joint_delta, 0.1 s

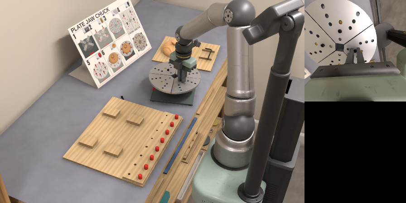R joints 63 16 26 120 -9 46 -106, 356 -269 99, 0 0 -100, -96 27 0, 9. Torso joints 479. Base. Camera -130 1112 1205, 32 -70 -65, -91 -42 0

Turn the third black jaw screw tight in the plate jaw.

R454494445501522497749491
